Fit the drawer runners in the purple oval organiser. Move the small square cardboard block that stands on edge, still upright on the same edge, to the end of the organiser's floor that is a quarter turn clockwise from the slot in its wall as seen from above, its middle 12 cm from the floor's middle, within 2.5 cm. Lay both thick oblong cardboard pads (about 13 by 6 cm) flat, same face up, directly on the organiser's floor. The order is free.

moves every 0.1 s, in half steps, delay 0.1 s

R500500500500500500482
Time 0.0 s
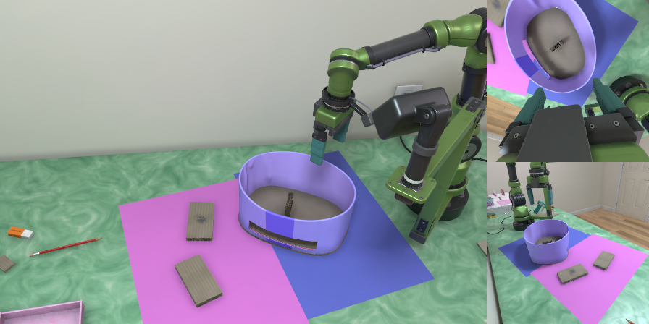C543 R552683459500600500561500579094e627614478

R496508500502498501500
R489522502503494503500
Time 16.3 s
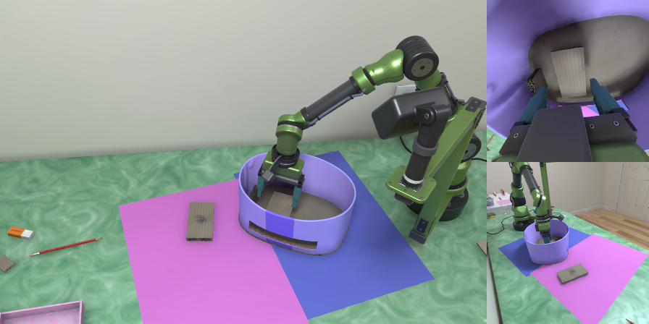C543 R525727464493600496594505466088e594627472

R453408500508488520500
R437418498509486521500
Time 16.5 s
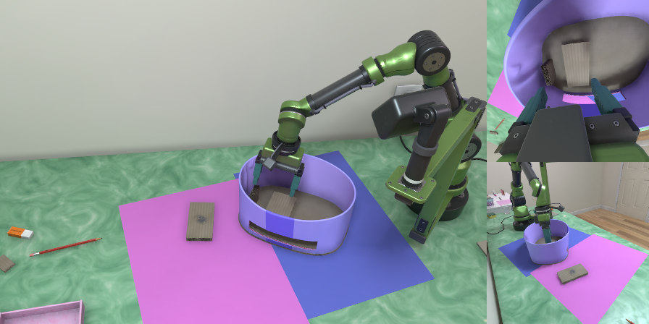C543 R522716464486599498595513470088e599624472

R420438496509488522500
R406458495507488522500
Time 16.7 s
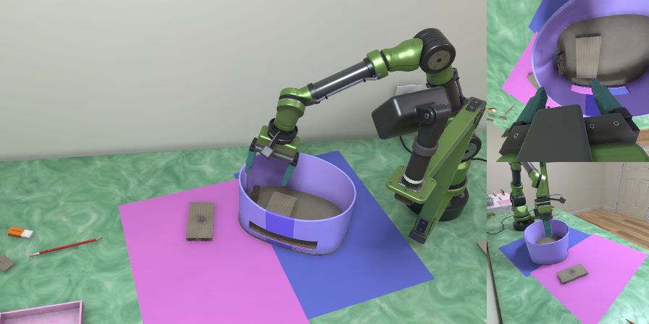C543 R515707464479598501595521476088e600624472

R398478494507488522500
R393494495505488521500
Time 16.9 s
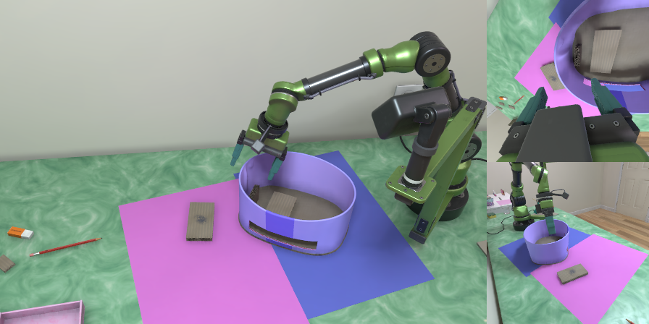C543 R505702463471596502594529480088e596626471

R391506494505488521500
R394516493506490519500
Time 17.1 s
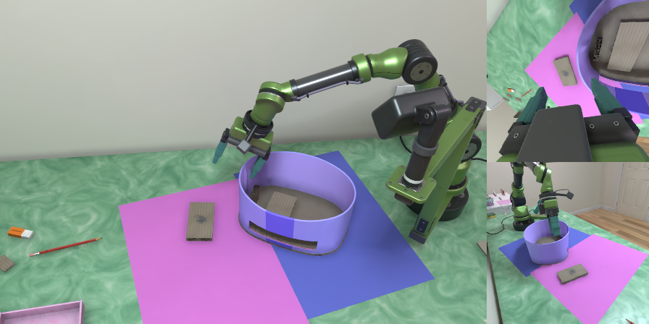C543 R494701463463593503592537485088e590631470

R400532493504490518500
R406548495502490518500
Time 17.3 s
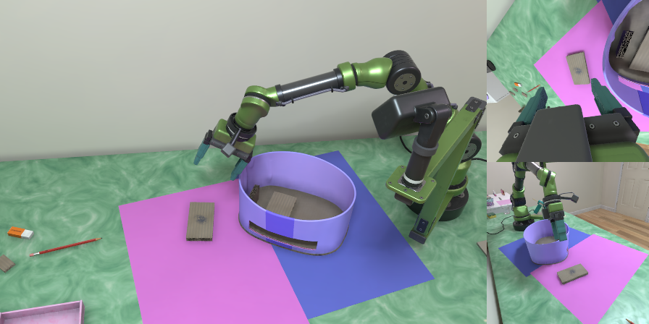C543 R482702462457590503590543490088e583637469

R415562494501492515500
R424572493501492515500
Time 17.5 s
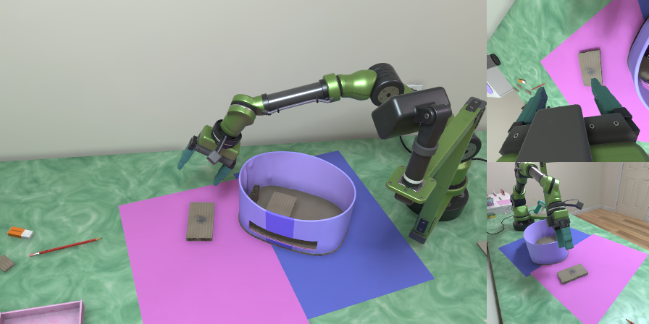C543 R472707461451587502587549494088e576645469

R432578494501492513500
R439578497502494511500
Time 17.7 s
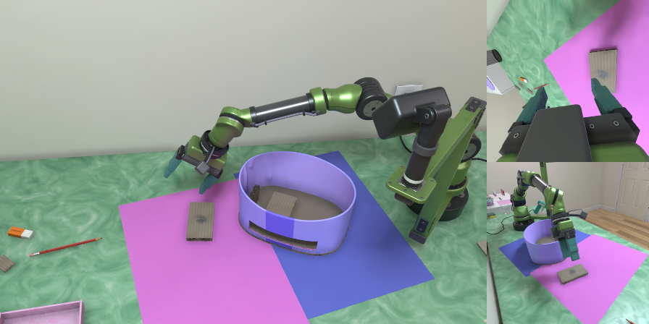C543 R464715461447585501585553496088e571655469

R454562498501496509500
R471542498500498506500
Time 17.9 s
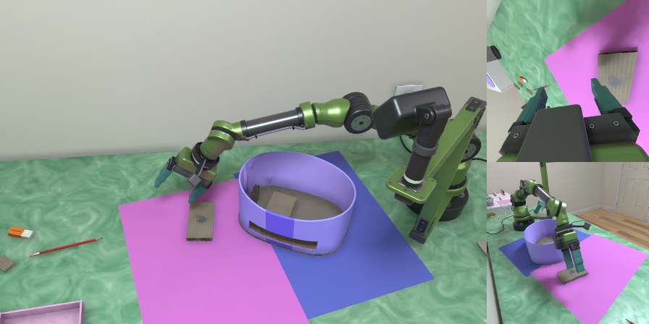C543 R457723460444583501583556499088e566665469

R485522499499498504500
R494510500
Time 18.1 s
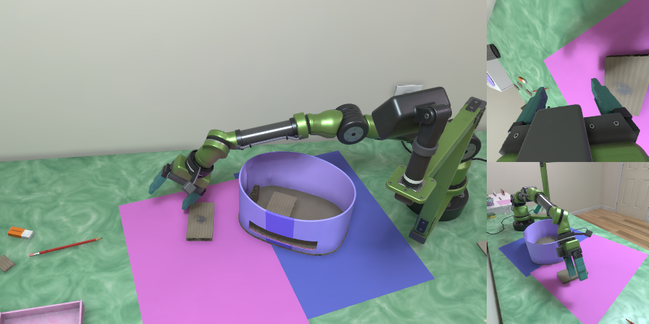C543 R454727460442581501581558500088e564672469

hold
hold
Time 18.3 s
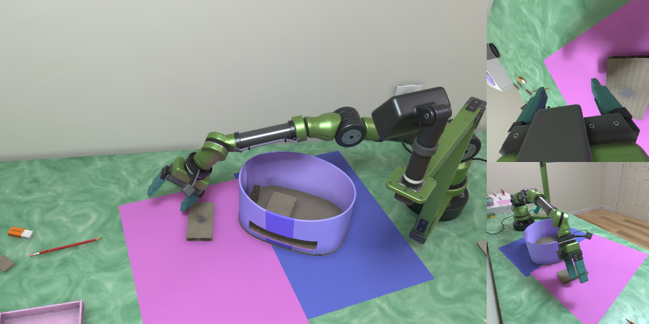C543 R453729460441581500581559500088e563673469

R500516500
R502530501
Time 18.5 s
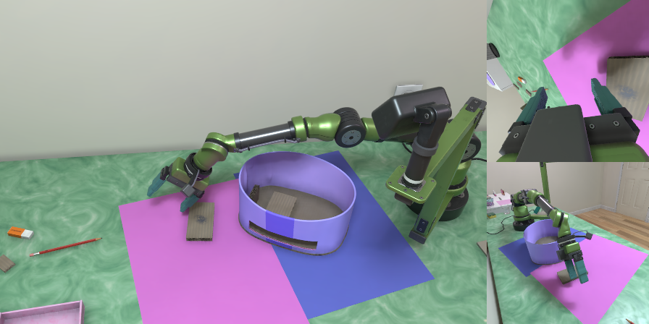C543 R453729460441581500581559500088e563673469

R504534501501500498500
R509528499500500496500
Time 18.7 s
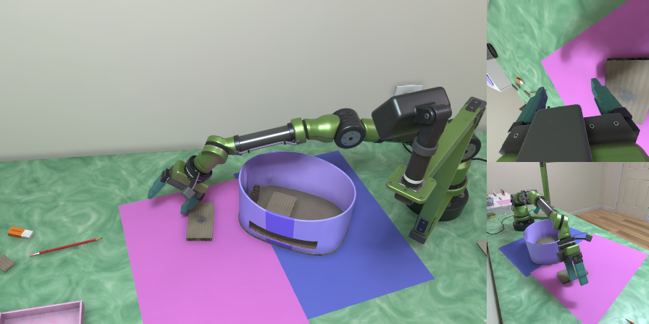C543 R453732460441581500581559500088e563674469

R523520489500500489500
R537512480501500481500
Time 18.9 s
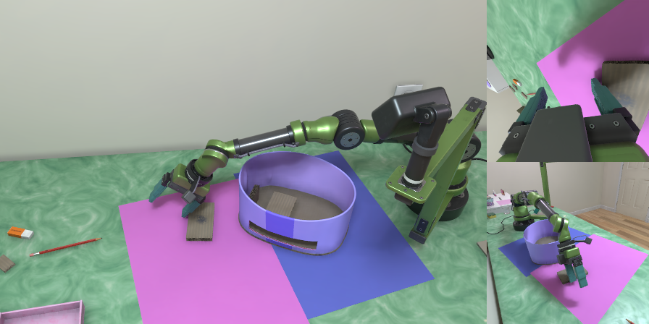C543 R454735460443582500582557500088e563675469

R546510474500500477500
R546510472501502475500
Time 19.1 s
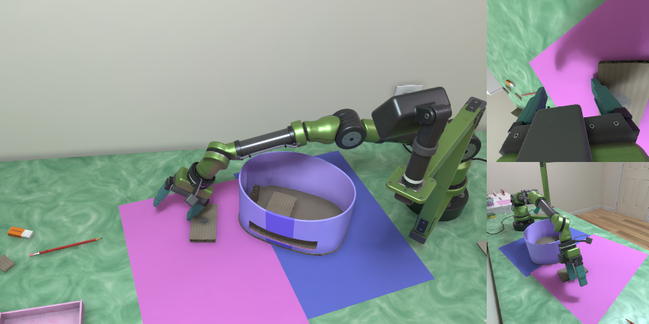C543 R458736458448585500585552500087e564674468

R539508476499502478500
R528504483499500485500
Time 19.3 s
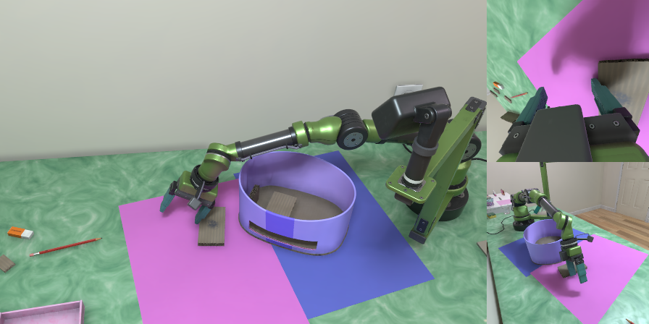C543 R463738455456590500590544500088e564673466

R518484492499500491500
R511466493498500493500
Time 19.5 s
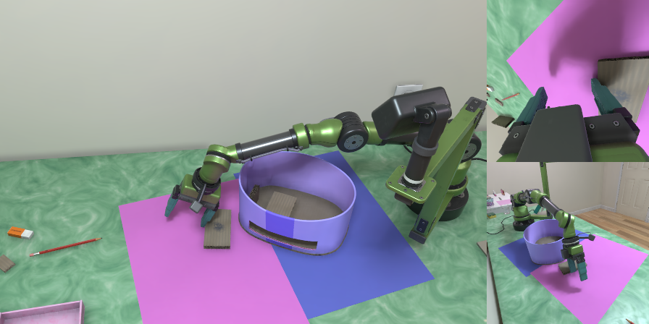C543 R466738453462592500592538500088e564674466

R519460488495498490500
R535468479494498483500
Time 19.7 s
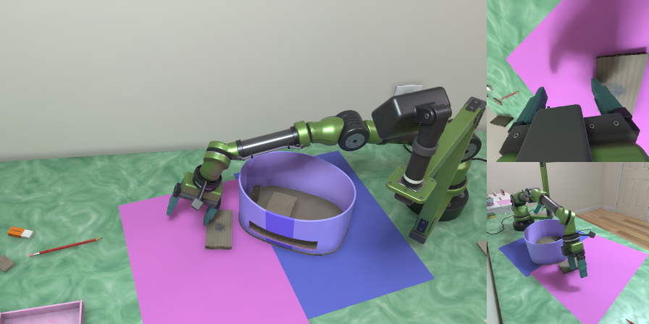C543 R467734452464593499593536499088e564673465

R552486464490500475500
R562506453488498470500
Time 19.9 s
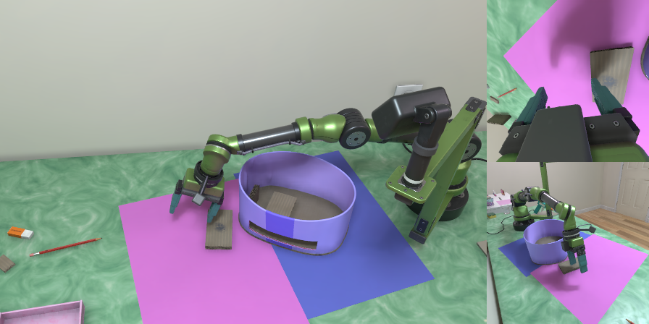C543 R471731450470595497595530499088e565671465

R564518447488498470500
R559520449491498473500
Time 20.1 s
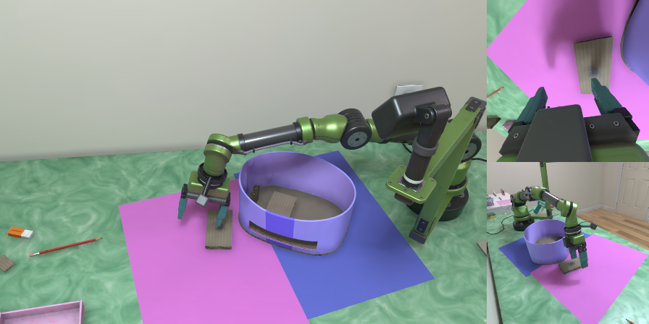C543 R478731445480598492598520498088e565671464

R546514462492498480500
R532506476494498487500
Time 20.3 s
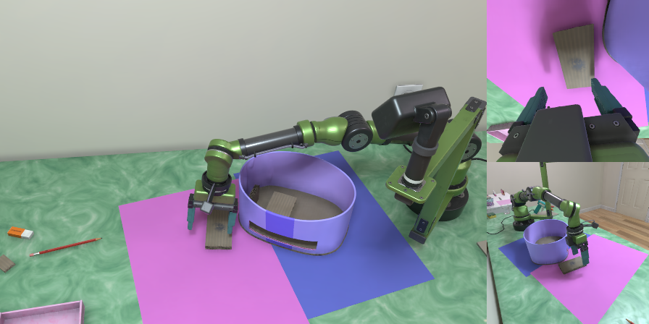C543 R484733439490599489600509499088e565671463

R517502487
hold
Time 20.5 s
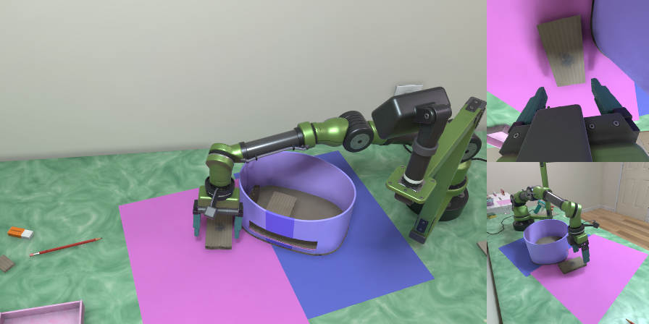C543 R488734436496599486600504499088e566670462

hold
hold
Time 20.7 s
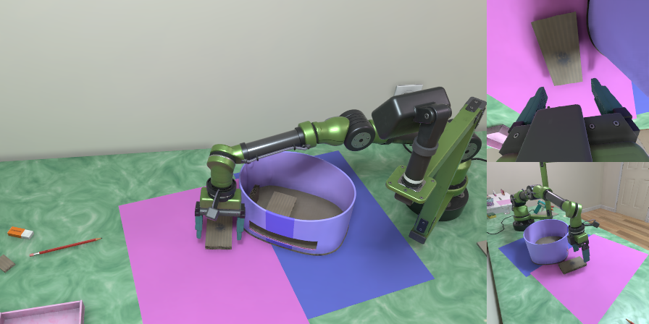C543 R488734436496599486600504499088e566669462

hold
R498518506
R495536509500502500500
R496544505
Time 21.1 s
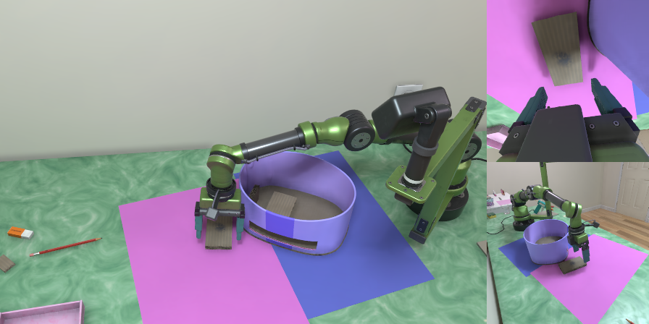C543 R488735436496599486600504499088e566670462

R499536502
R500522500
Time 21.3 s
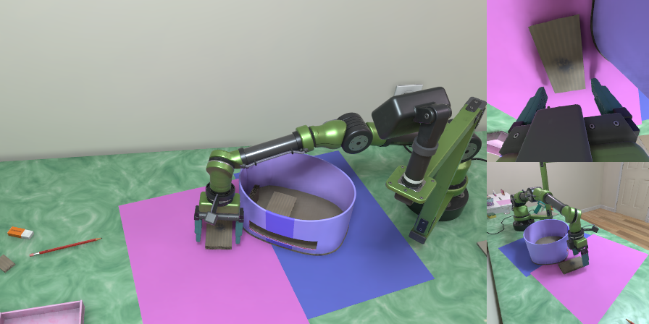C543 R488740437496599486600504498088e565672462

hold
hold
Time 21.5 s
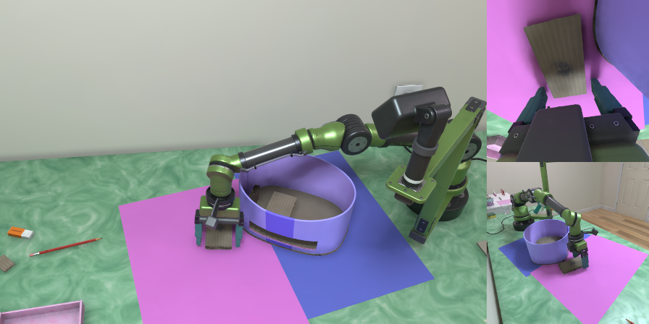C543 R488743437496599486600504498088e565673462

R500500500500500500475
hold
hold
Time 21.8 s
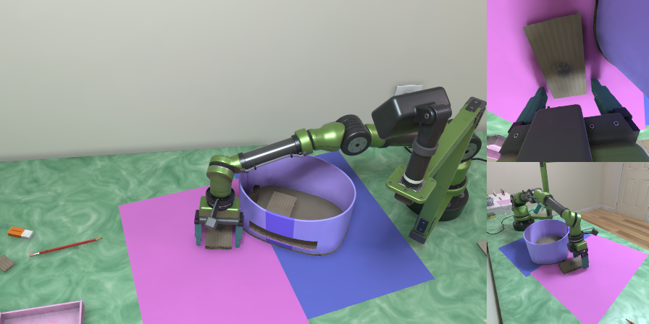C543 R488743437496599486600504498088e565673462

hold
hold
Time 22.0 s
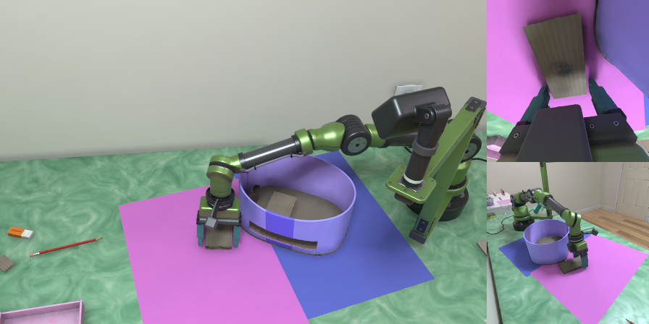C543 R488743437496599486600504498071e565673462

hold
hold
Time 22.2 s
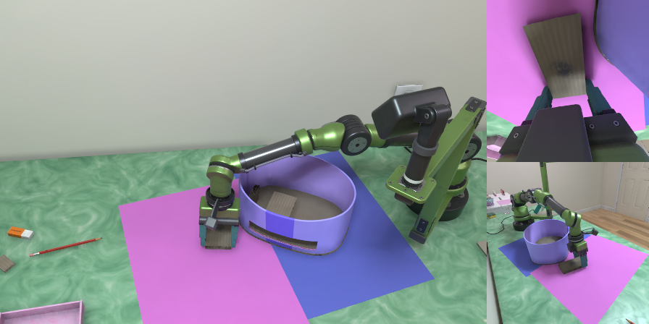C543 R488743437496599486600504498065e565673462

hold
R493486519
R487470536
R489452536
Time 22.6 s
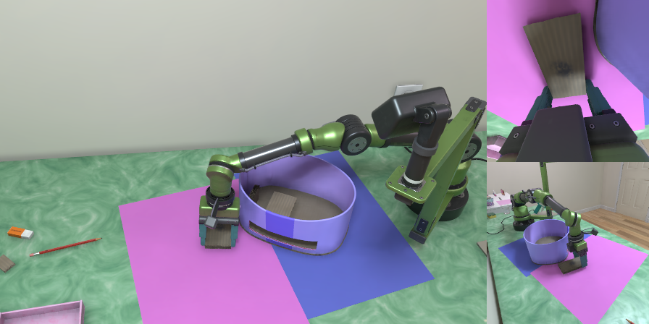C543 R487742438496599486600504498065e565673463

R497438525
R505416515
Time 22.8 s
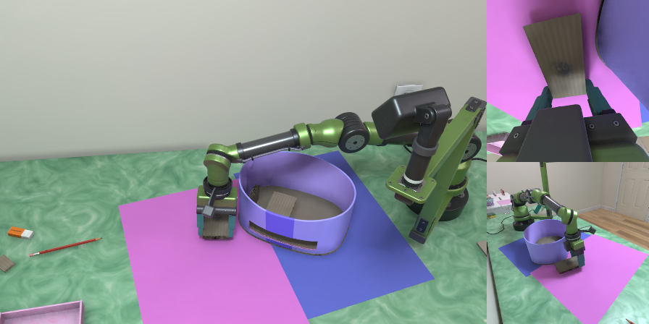C543 R486737442496599486600504498065e564673465

R512402509
R518398504
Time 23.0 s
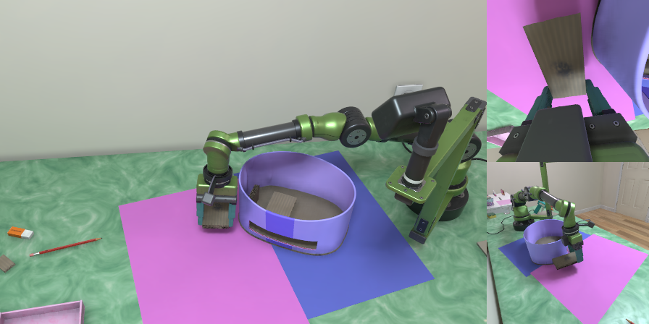C543 R486728444496599486600504498065e565669466

R522400504
R522410499501504498500
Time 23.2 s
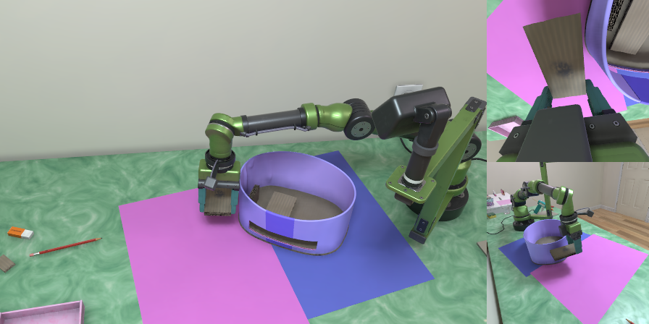C543 R488717445496599486600504498065e567663466

R520426497501510498500
R519456494500512500500
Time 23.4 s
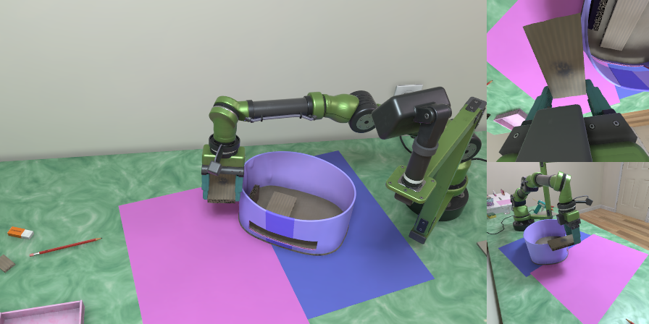C543 R490707445496599486600504497065e569659466

R522482498500512500500e528448506
R537496497500514500500
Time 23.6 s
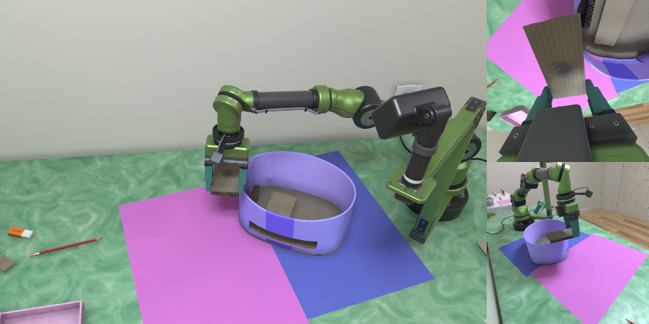C543 R492701444495599486600504493065e571655466

R554500499500516500500
R573502499500518500500
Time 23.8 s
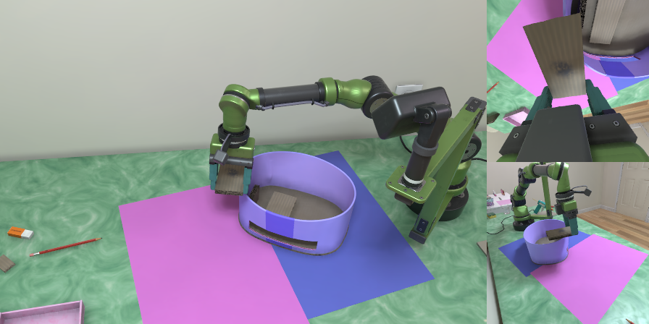C543 R496701444495599487599504487065e575647467

R591502502501522498500
R601510503501524498500
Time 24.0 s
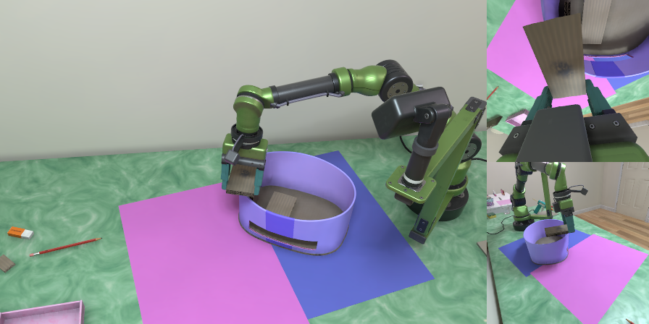C543 R504701444493599487598504481065e583637468

R601526503501522498500
R593546502501516498500e561458518
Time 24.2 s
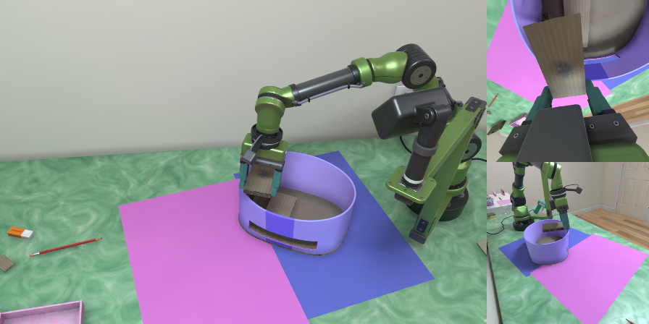C543 R514702444492599487596504472065e593629468

R578566501501510498500
R568580502
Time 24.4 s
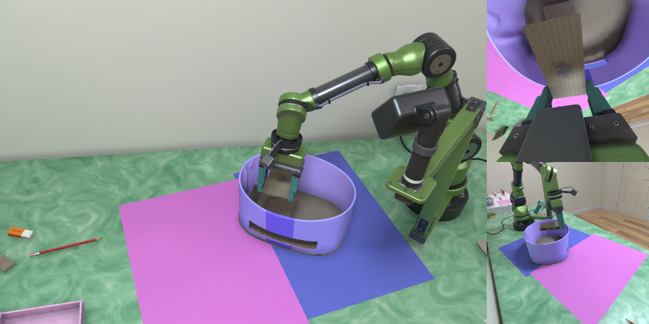C543 R525706444491599488594504466065e601624470

R559588501
R555590501
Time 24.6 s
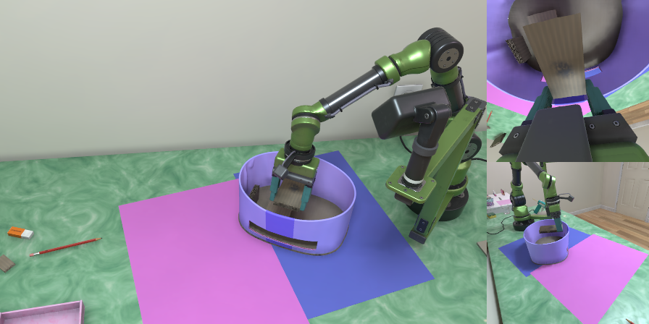C543 R532715445491599488593504464065e603622471

R553590500
R545580500
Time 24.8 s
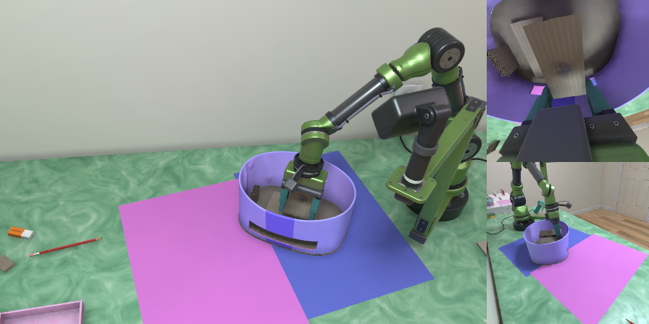C543 R538725445492599488593504464065e603622470

R532564501
R517548500
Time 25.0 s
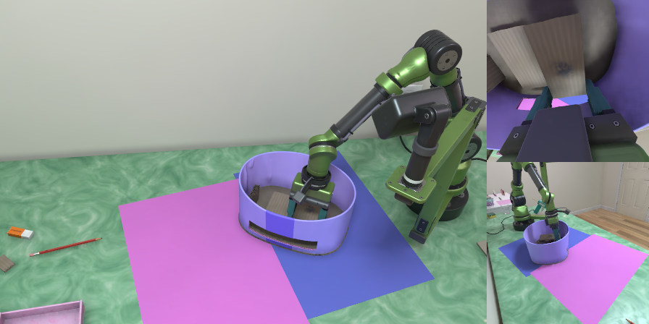C543 R543734445492599488593504464065e601623469

R506532500
R502518501500500500513
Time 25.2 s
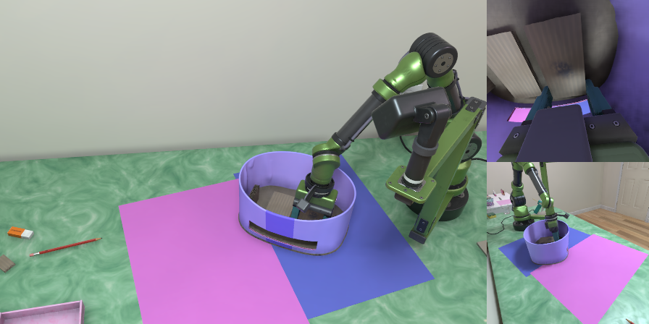C543 R545739445492599488593504464065e599625469

R500506500
R500502500
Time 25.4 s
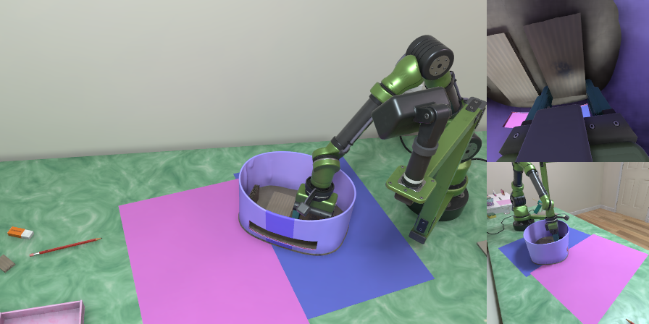C543 R545741445492599488593504464065e598625468

hold
hold
